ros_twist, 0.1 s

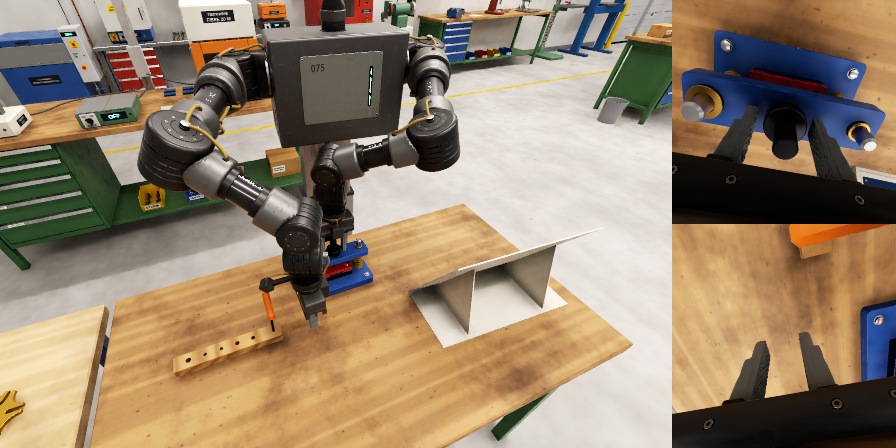R 520 -190 982, 0 0 -100, -99 -11 0, 32. L 314 -80 981, 0 0 -100, -9 100 -1, 53. Base. Camera 946 -233 1624, -74 19 -64, 26 97 -1

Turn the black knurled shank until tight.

right_twist: {linear: {x: 0.000, y: 0.000, z: 0.000}, angular: {x: 0.00, y: 0.00, z: 0.00}}
right_gripper: {position: 0.032}
left_twist: {linear: {x: 0.000, y: 0.000, z: 0.000}, angular: {x: 0.03, y: 0.03, z: 1.77}}
left_gripper: {position: 0.053}
cmd_vel: {linear: {x: 0.000, y: 0.000}, angular: {z: 0.00}}
